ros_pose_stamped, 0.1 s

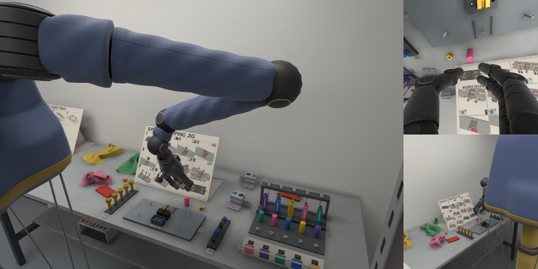R 550 -291 915, 43 -10 -90, 26 97 2, 30, tips 0 -27 177, 15 26 178, -15 25 178. Base. Camera -276 -783 1543, 83 40 -38, 42 -91 -3
pose: {position: {x: 0.5499, y: -0.2914, z: 0.9147}, orientation: {x: 0.129, y: 0.965, z: -0.020, w: 0.227}}
gripper: {position: 0.0298}
thumb: {thumb_x: 0.0000, thumb_y: -0.0269, thumb_z: 0.1765}
index: {index_x: 0.0152, index_y: 0.0255, index_z: 0.1784}
middle: {middle_x: -0.0152, middle_y: 0.0254, middle_z: 0.1778}
base: {forward: 0.0000, left: 0.0000, turn_left: 0.000}

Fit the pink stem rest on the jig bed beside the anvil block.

pose: {position: {x: 0.5542, y: -0.2911, z: 0.8922}, orientation: {x: 0.184, y: 0.951, z: -0.048, w: 0.244}}
index: {index_x: 0.0152, index_y: 0.0256, index_z: 0.1784}
middle: {middle_x: -0.0152, middle_y: 0.0249, middle_z: 0.1777}
